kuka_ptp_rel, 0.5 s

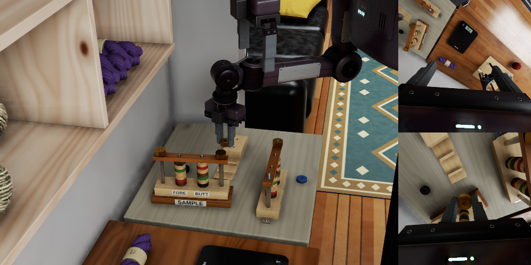R joints -5 1 -2 103 6 -97 -39, 425 -227 149, 0 0 -100, -58 82 -1, 27. L joints 148 21 -133 89 -78 52 142, 504 175 586, 0 0 -100, 0 100 0, 110. Torso joints 930. Base. Camera 902 1121 1014, -25 -83 -50, -95 31 -4

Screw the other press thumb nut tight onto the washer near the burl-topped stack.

R: PTP_REL {A1 -6.06, A2 1.03, A3 -12.50, A4 12.62, A5 -9.70, A6 -6.30, A7 -13.86}
R: GRIP(0.0)
L: PTP_REL {A1 -0.17, A2 -0.12, A3 -0.08, A4 -0.21, A5 0.06, A6 0.01, A7 -0.08}
